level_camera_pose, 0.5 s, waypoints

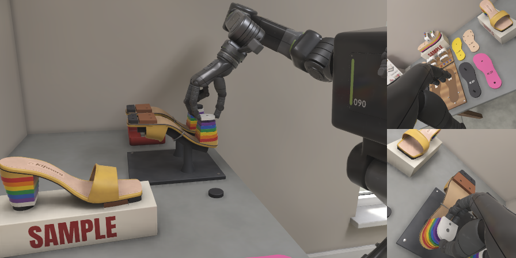R 34 183 810, 0 100 0, -97 0 -25, 36, tips 15 19 124, 23 70 126, 7 70 126, -10 43 56, -22 42 51. L 272 28 382, 0 100 0, 94 0 33, 96, tips 15 12 123, 21 -106 124, 4 -106 125, -13 -107 122, -28 -104 102. Base. Camera 343, 0 27 96, 100 -1 0
R509546452500600500403500475036t500500500i500500500m500500500r500500500l500500500 L568507345500600500594500533096t500500500i500500500m500500500r500500500l500500500 B500500500

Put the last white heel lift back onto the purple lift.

R509547453500600500403500475041t500497500i500503500m500503500l501499500
